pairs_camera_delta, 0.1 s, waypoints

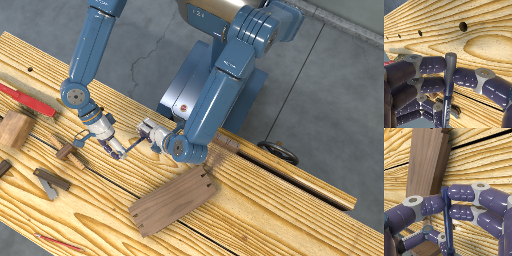R -210 85 921, 39 75 53, -61 -22 76, 2, tips 0 -11 129, 12 8 131, -12 8 131. L -145 20 962, -59 -15 79, 42 78 46, 5, tips 0 13 129, 12 -9 130, -12 -10 130. Camera 1040, 0 -27 -96

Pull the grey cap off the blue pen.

R: position x=-8 y=+6 z=-5 rotation rx=+0.0 ry=+0.2 rz=+0.1 grip=-2 thumb thumb_x=+0 thumb_y=+8 thumb_z=-5 index index_x=+0 index_y=-7 index_z=-4 middle middle_x=+0 middle_y=-8 middle_z=-4 | L: position x=+6 y=-5 z=+3 grip=-5 thumb thumb_x=+0 thumb_y=-7 thumb_z=-4 index index_x=+0 index_y=+7 index_z=-3 middle middle_x=+0 middle_y=+6 middle_z=-3
